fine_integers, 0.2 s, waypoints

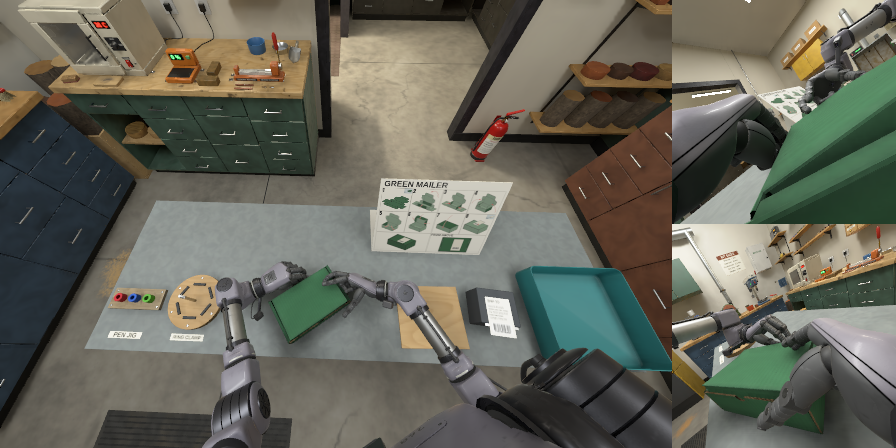R 329 -85 86, -3 88 -46, 99 9 12, 96, tips 15 -12 123, 26 103 125, 5 111 125, -11 40 66, -27 38 60. L 448 -20 53, -7 -75 -66, -6 67 -74, 0, tips 15 -42 124, 21 -52 125, 5 -49 125, -12 -41 61, -27 -39 55. Base. Camera 217 -29 838, 41 -21 -89, -46 -89 0
32870,-8532,8632,-14339,-16974,-10001,9600,1478,-1243,12270,2564,10274,12532,500,11072,12453,-1131,4018,6597,-2709,3783,5954,44797,-1985,5313,366,-27861,12471,0,1452,-4165,12381,2082,-5190,12542,500,-4946,12476,-1151,-4112,6072,-2736,-3867,5478,0,0,0

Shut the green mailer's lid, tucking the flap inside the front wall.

32496,-8576,7827,-14398,-16888,-9819,9555,1485,-1286,12331,2644,10559,12421,500,10655,12573,-1149,4016,6608,-2733,3750,5912,44739,-1951,5281,370,-27862,12466,0,1470,-4489,12254,2080,-4975,12471,500,-4929,12419,-1153,-4110,6081,-2737,-3864,5486,2,3,0
